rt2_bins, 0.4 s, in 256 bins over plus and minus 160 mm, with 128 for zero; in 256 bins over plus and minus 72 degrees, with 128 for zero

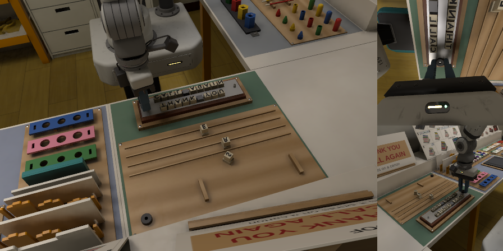R 383 -10 844, 0 0 -100, 99 13 0, 20. Camera 922 -12 1349, -64 13 -75, 27 96 -6

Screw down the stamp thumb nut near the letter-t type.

0 128 128 128 128 128 42 255
